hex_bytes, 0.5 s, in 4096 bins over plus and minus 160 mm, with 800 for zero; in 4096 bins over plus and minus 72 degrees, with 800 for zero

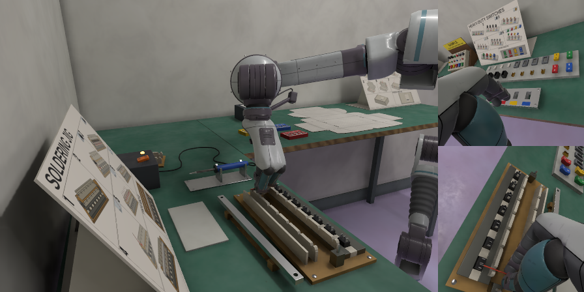R 94 328 653, -14 93 35, 17 37 -91, 0, tips 21 47 154, 25 66 155, 9 54 89. L 444 140 331, 0 100 0, 52 0 85, 119, tips 22 14 152, 30 -130 154, 6 -130 154. Camera 1174, -1 32 95, 100 3 0

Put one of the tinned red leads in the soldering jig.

80B8237EA7FB7F9803FFF8027BD8067FD82D80F800800800800800800800800800000800800800800800800800800800
